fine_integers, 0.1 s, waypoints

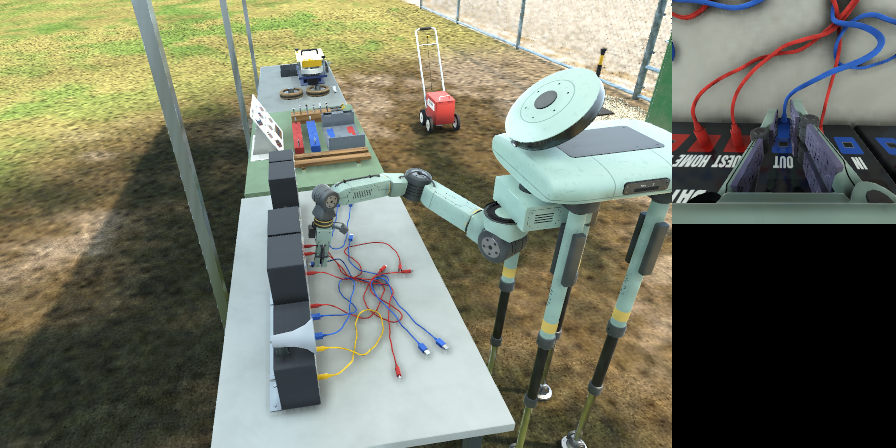R 788 -166 883, 16 1 -99, -2 100 0, 15. Base. Camera 820 1087 1808, -7 -85 -53, -99 12 -7
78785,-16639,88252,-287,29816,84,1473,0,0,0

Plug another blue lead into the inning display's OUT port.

79849,-16632,88360,-253,29757,40,0,-23,-4,-2
